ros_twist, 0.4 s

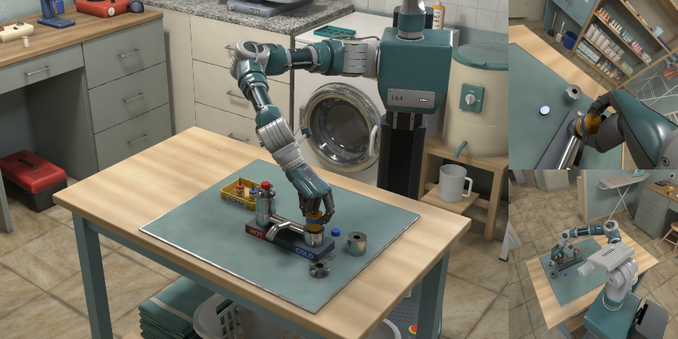R 592 -175 113, -1 1 -100, 39 92 0, 34, tips 14 21 124, 24 69 126, 6 70 125, -10 43 56, -22 41 51. Base. Camera 2014 60 1001, -85 -23 -47, -26 97 -1

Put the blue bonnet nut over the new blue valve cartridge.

twist: {linear: {x: 0.006, y: 0.003, z: -0.002}, angular: {x: -0.01, y: 0.00, z: -1.17}}
gripper: {position: 0.019}
thumb: {thumb_x: 0.000, thumb_y: 0.000, thumb_z: 0.000}
index: {index_x: 0.000, index_y: 0.000, index_z: 0.000}
middle: {middle_x: 0.000, middle_y: 0.000, middle_z: 0.000}
ring: {ring_x: 0.000, ring_y: 0.000, ring_z: 0.000}
little: {little_x: 0.000, little_y: 0.000, little_z: 0.000}
cmd_vel: {linear: {x: 0.000, y: 0.000}, angular: {z: 0.000}}
